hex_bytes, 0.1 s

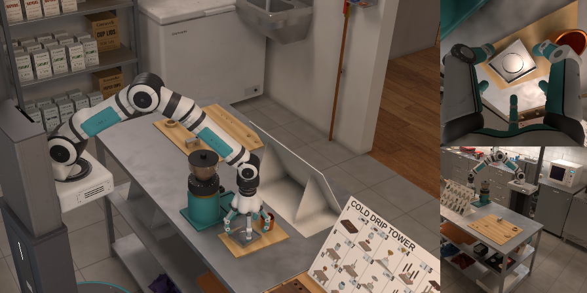R 103 1301 1511, 0 100 0, 64 0 -76, 109, tips 0 -63 147, 59 -19 147, 37 50 147, -37 51 147, -59 -20 147. Base. Camera 2146, 1 54 84, 100 -1 0

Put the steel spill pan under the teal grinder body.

80280A8688027FE7F25A1800800800800800800800800800800800800800800800800800800
